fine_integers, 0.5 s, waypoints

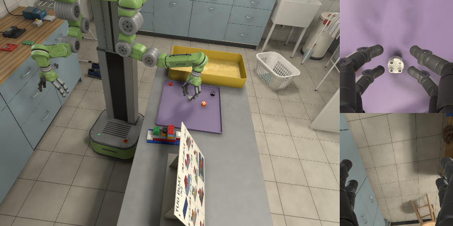R 427 -167 107, 0 0 -100, 0 100 0, 126, tips 18 -74 147, 18 74 147, -18 74 147, -18 -74 147. L 144 607 56, 18 -7 -98, -38 -93 0, 38, tips 18 27 147, 18 -27 147, -18 -27 146, -18 27 146. Base. Camera 1301 673 1044, -69 -11 -71, -24 97 8
42727,-16656,10710,-2,-31398,11,12610,1842,-7383,14668,1842,7364,14674,-1842,7364,14674,-1842,-7364,14674,14413,60733,5642,30341,-5920,2993,3846,1845,2711,14681,1842,-2735,14666,-1842,-2692,14633,-1842,2678,14646,0,0,0

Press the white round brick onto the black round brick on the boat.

42788,-16618,10686,-2,-31389,1,12610,1842,-7381,14668,1842,7362,14674,-1842,7362,14674,-1842,-7362,14674,14197,60892,3762,30302,-5855,2987,489,1845,909,14386,1842,-702,14278,-1842,-747,14244,-1842,670,14249,15,4,0
